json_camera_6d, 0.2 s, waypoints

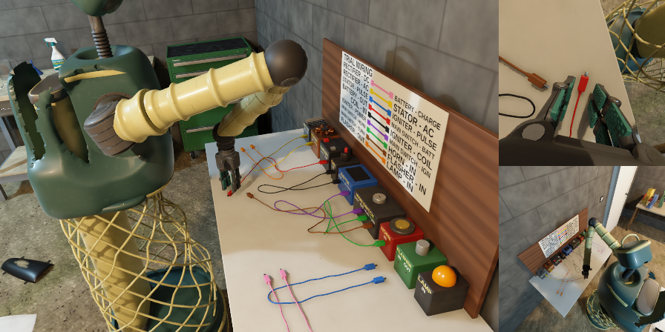R -73 76 1476, 8 85 51, -86 -20 47, 34. Base. Camera 850, -9 -86 -51
{"arm": {"position": [-0.073, 0.076, 1.476], "rotation": [-0.505, 0.480, -0.717, -0.859, -0.198, 0.473], "gripper": 0.034}, "base": [0.000, 0.000, 0.000]}

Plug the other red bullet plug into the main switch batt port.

{"arm": {"position": [-0.072, 0.076, 1.477], "rotation": [-0.502, 0.481, -0.719, -0.861, -0.196, 0.469], "gripper": 0.025}, "base": [0.000, 0.000, 0.000]}
